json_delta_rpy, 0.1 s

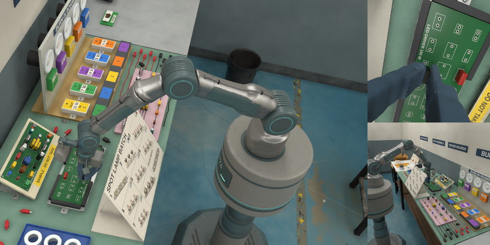R 703 -49 62, 8 -3 -100, 93 -35 9, 7. Base. Camera 771 1005 1523, -26 -64 -73, -96 22 15

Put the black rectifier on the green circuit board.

{"arm": {"position": {"x": 0.4, "y": 0.0, "z": -5.1}, "grip": 0.07}}
